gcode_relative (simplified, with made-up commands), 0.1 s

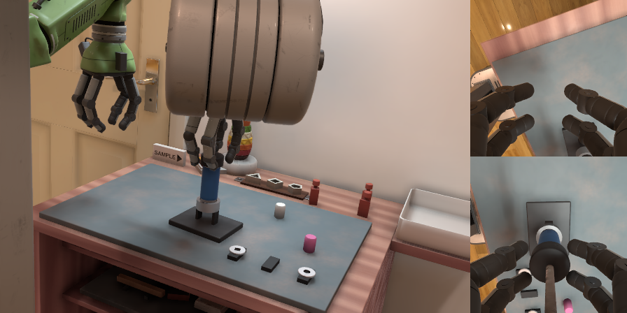R 452 -6 149, 0 0 -100, 100 -9 0, 39, tips 18 -28 147, 18 27 147, -18 26 147, -18 -26 146. L 432 210 173, 0 0 -100, 94 -34 0, 30, tips 19 23 146, 18 -23 147, -18 -23 146, -18 23 147. Base. Camera -316 -377 429, 87 37 -31, 42 -90 10

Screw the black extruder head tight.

T1 G91 G1 X0.2 Y0.5 Z-0.3 A0.0 B0.0 C12.0 S39.4
T2 G91 G1 X0.0 Y0.0 Z0.0 A0.0 B0.0 C0.0 S30.2
